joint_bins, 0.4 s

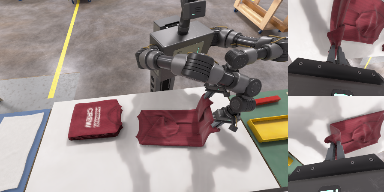R joints 119 -7 -126 77 -72 40 13, 542 -63 219, -10 -19 -98, -43 -87 22, 8. L joints 106 13 -90 125 -71 16 0, 367 23 219, -10 -19 -98, -43 -87 21, 8. Torso joints 720. Base. Camera 720 -548 956, -57 24 -79, 42 91 -3

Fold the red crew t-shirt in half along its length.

128 120 126 119 128 132 122 10 128 133 129 134 127 127 134 12 128 128 128 125
